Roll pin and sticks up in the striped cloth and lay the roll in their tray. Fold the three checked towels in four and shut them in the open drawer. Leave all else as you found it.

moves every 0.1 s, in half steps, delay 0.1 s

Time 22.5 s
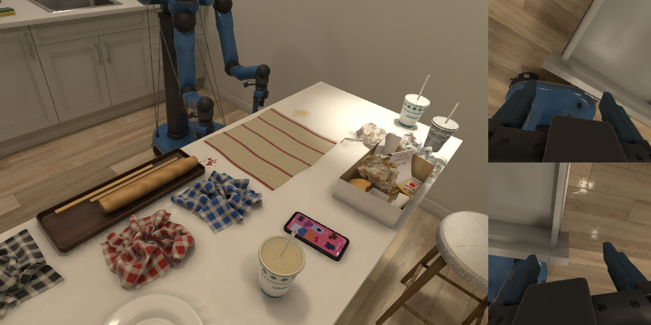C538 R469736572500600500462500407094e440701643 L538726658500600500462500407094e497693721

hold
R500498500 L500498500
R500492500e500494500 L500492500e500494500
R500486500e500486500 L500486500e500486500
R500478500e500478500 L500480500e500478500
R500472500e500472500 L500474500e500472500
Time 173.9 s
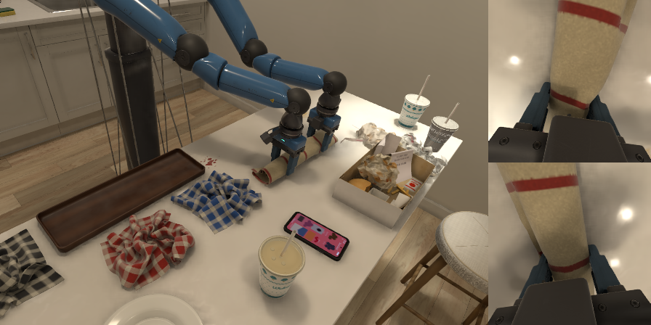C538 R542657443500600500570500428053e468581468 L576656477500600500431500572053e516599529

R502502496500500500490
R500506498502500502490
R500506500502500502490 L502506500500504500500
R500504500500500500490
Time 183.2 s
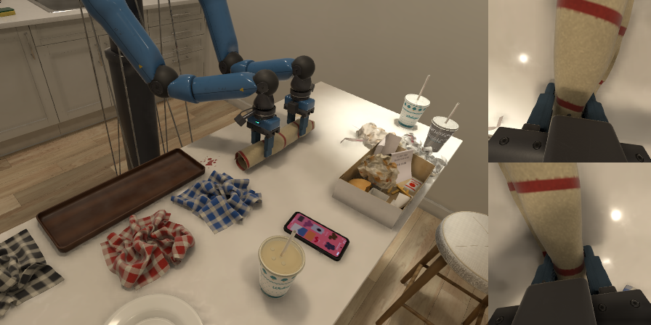C538 R524653457509599492571488431041e442612481 L557653492510599491429514569040e493620549

R467494520494500492500 L463498522496502496490
R465496518494500494490 L463502520496502496490
R467494516494500494490 L463500518496500496490
R467490516494500494490 L463494516496500494490
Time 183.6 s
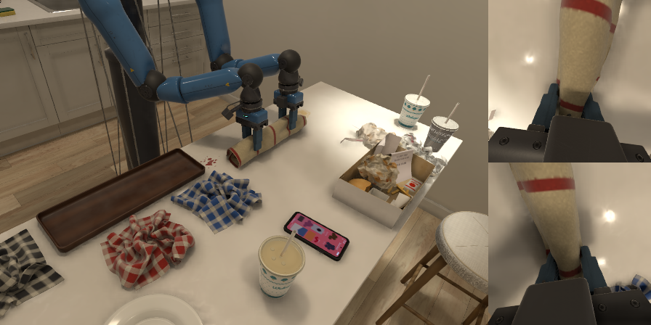C538 R517651461514598487571481432032e432618485 L549651497515598486430520569034e485623556

R463486514494500494490 L463490514496500494490
R463484512494500494490 L462490510496500496490
R470486510496500496490 L470488508496500496490
R478490505496500498490 L478488505496500496491
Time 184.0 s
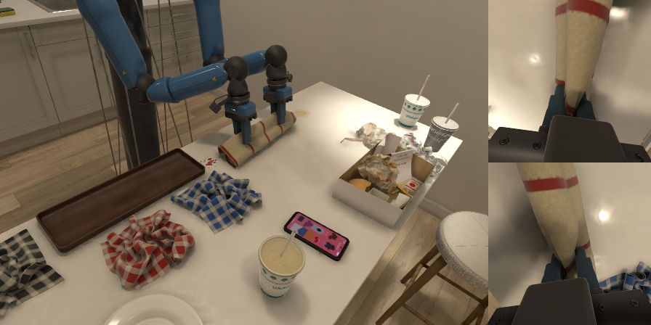C538 R509648464519597483570474433015e424621488 L541649500519597483431526568017e478626561

R488496503498500498494 L490492501498500498492
R498500500500500500494 L498496500498500500492
R502500500
hold
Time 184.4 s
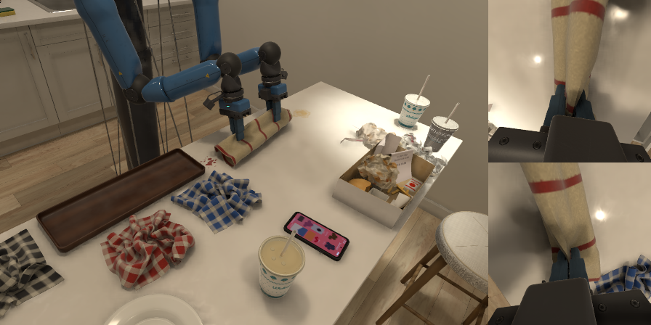C538 R507647465520596482569473433007e423622488 L539648500520596481432527568016e476626562

hold
hold
hold
hold
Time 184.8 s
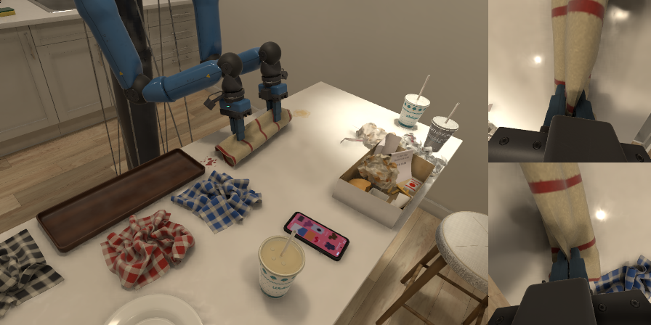C538 R507647465519596482569473433007e423622488 L539648500520596481432528568016e476626562

hold
hold
hold
hold
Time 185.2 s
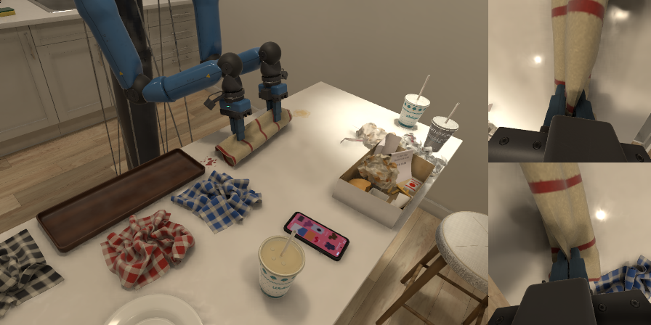C538 R507647465519596482569473433007e423622488 L539648500520596481432528568016e476626562

hold
hold
hold
hold
R498500500500500500534
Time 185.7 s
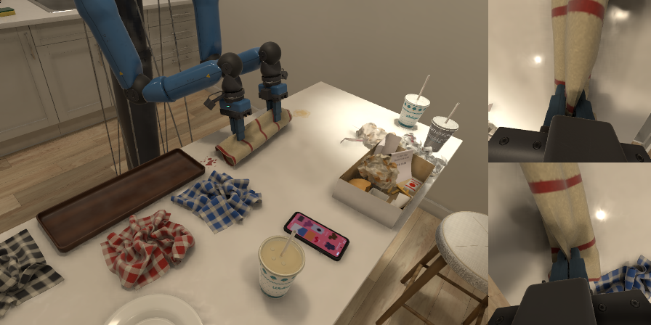C538 R507647465519596482569473433007e423622488 L539648500520596481432528568016e476626562

hold
hold
hold
hold
hold
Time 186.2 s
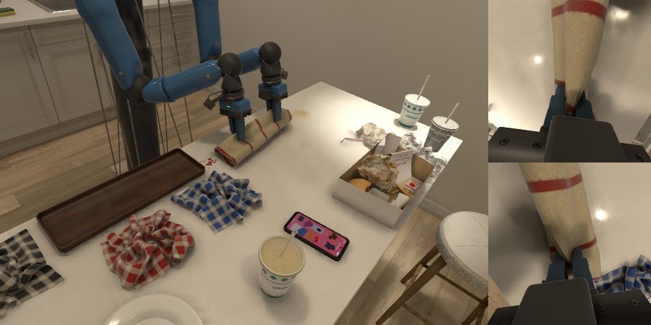C538 R507647465519596482569473433028e423622488 L539648500520596481432528568016e476626562

hold
hold
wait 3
R498484498500498494540
R494470496499496490540
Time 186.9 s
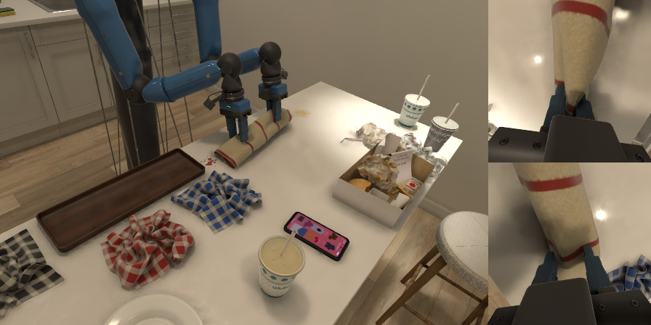C538 R507647465520596482569473433041e422622488 L539648500520596481432528568016e476626562

R487472491501494484540
R481480483507492480540
R475488473513488477540
R470494466517488475528
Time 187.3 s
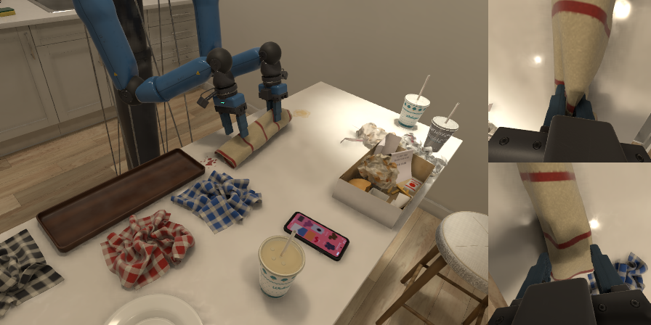C538 R504641462534593486569466436073e414624487 L539648500520596481432528568016e476626562

R464498460519488475500
R462498456519488475500
R459498454519488475500
R459498454519488475500
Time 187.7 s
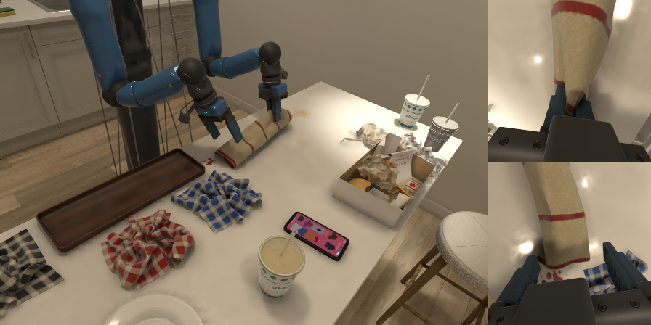C538 R497641454549587501568462437094e405626487 L539648500520596481432528568016e476626562

R462498456519488475500
R466498458519488475500
R470504464521486477500
R474508467523486479500
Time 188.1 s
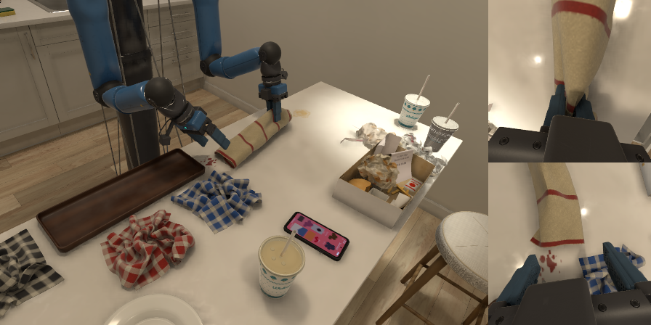C538 R488641443566572521566458438094e399626486 L539648500520596481432528568016e476626562

R476512467523486481500
R478516467521486481500
R483514475517488483500
R489510483511492489500
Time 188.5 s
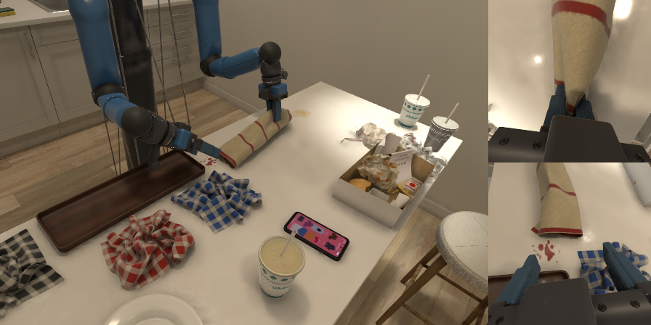C538 R483644436572557539566458438094e401626480 L539648500520596481432528568016e476626562

R493506490506496496500
R498500498502500498500
hold
hold
